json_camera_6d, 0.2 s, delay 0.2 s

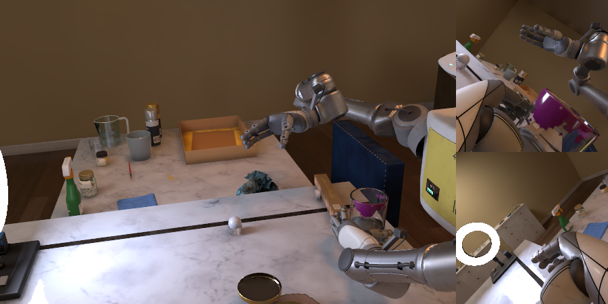R 97 -32 1247, -55 60 -58, -77 -11 63, 104, tips 9 -11 133, 25 112 135, 7 112 135, -11 113 132. L 351 177 1164, 53 -17 83, 83 31 -46, 104, tips 9 11 132, 25 -112 135, 7 -112 135, -11 -113 131. Camera 1619, -5 -92 -38
{"right": {"position": [0.097, -0.032, 1.247], "rotation": [-0.316, -0.793, -0.521, -0.771, -0.105, 0.628], "gripper": 0.104, "thumb": [0.009, -0.011, 0.133], "index": [0.025, 0.112, 0.135], "middle": [0.007, 0.112, 0.135], "ring": [-0.011, 0.113, 0.132]}, "left": {"position": [0.351, 0.177, 1.164], "rotation": [0.179, -0.937, -0.300, 0.831, 0.308, -0.464], "gripper": 0.104, "thumb": [0.009, 0.011, 0.132], "index": [0.025, -0.112, 0.135], "middle": [0.007, -0.112, 0.135], "ring": [-0.011, -0.113, 0.131]}}

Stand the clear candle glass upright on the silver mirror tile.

{"right": {"position": [0.097, -0.032, 1.247], "rotation": [-0.316, -0.793, -0.521, -0.771, -0.106, 0.628], "gripper": 0.104, "thumb": [0.008, -0.011, 0.133], "index": [0.025, 0.113, 0.135], "middle": [0.007, 0.112, 0.135], "ring": [-0.011, 0.113, 0.132]}, "left": {"position": [0.322, 0.191, 1.113], "rotation": [0.179, -0.937, -0.300, 0.830, 0.308, -0.465], "gripper": 0.104, "thumb": [0.009, 0.011, 0.132], "index": [0.025, -0.113, 0.134], "middle": [0.007, -0.112, 0.135], "ring": [-0.011, -0.113, 0.131]}}
